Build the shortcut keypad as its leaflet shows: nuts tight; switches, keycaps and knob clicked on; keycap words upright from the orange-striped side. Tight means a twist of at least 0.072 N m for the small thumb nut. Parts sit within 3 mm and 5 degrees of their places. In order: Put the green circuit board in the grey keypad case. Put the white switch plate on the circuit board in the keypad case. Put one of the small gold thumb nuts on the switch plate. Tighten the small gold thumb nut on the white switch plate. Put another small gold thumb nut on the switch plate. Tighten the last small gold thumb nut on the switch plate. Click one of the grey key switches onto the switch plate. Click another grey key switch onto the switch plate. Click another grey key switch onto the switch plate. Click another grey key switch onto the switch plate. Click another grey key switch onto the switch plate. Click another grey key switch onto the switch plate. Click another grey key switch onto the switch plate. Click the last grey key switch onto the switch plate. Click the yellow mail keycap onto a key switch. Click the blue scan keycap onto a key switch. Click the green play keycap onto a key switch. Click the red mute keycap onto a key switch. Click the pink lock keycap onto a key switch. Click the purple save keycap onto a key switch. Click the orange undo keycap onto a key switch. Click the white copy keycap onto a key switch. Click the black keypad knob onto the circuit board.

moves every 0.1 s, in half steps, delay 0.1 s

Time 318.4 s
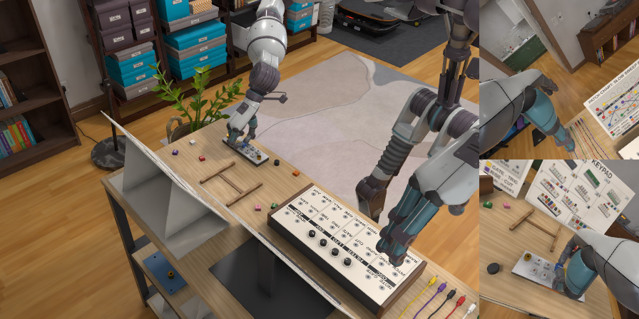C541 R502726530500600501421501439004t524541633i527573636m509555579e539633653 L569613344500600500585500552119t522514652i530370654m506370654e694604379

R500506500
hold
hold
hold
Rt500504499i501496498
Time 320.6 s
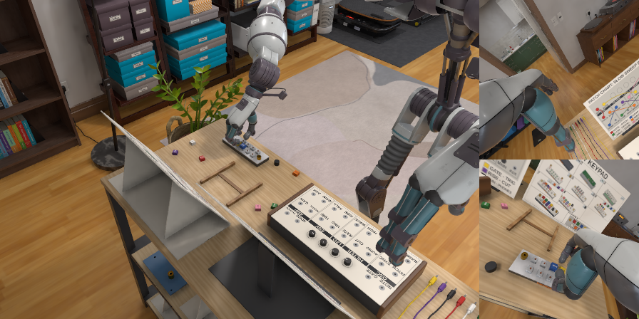C541 R501723532500600500420500440007t524539633i527578636m509554592e540631656 L569613344500600500585500552119t522514652i530370654m506370654e694604379

R494500489
R488502480500502500500
R485506472
R488510476
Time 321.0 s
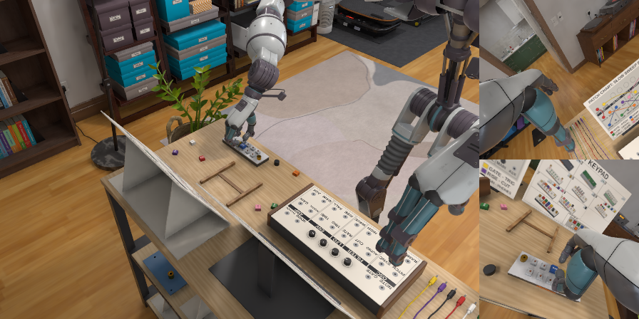C541 R500723530500600500420501440007t524539633i527578636m509554592e539633652 L569613344500600500585500552119t522514652i530370654m506370654e694604379

R491516485e491506481
R497522494e494506489
R500524500e499508494
R502526502e501512496
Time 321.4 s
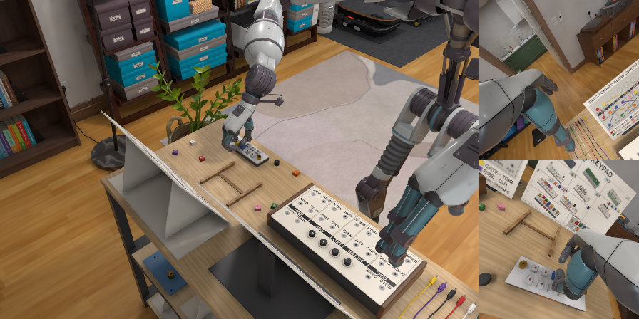C541 R498726527500600501420501440007t524539632i527578636m509554592e537633650 L569613344500600500585500552119t522514652i530370654m506370654e693604379

R500524502t501499503
hold
Rt501498504
Rt502497505
